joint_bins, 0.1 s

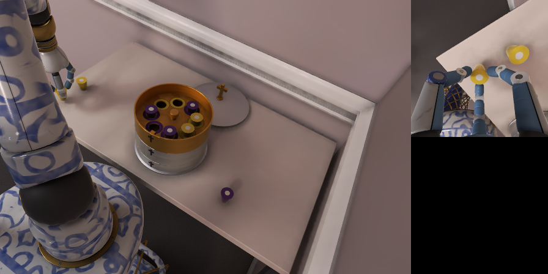R joints -60 26 -9 107 5 47 108, 328 354 51, 1 1 -100, 51 -86 0, 30, tips 0 -24 146, 20 12 146, -19 11 146. Torso joints 449. Base. Camera -44 -277 664, 60 23 -77, 51 -85 14

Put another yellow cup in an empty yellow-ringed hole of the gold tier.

133 119 126 133 127 132 122 26 128 128 128 128 128 128 128 128 128 128 128 128 128
